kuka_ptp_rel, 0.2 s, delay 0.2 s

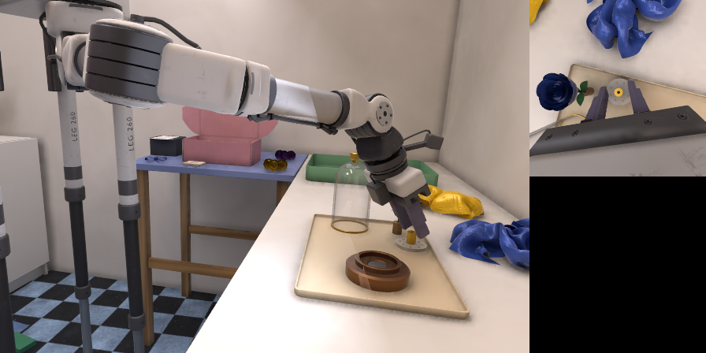R joints 28 87 -99 95 -104 53 21, 817 259 43, 33 39 -86, 76 -65 0, 36. Torso joints 635. Camera 954 -413 263, -56 80 -21, 82 58 3

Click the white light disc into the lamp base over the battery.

PTP_REL {A1 -0.02, A2 -0.06, A3 -0.04, A4 -0.04, A5 -0.06, A6 -0.04, A7 0.01}
GRIP(0.0)
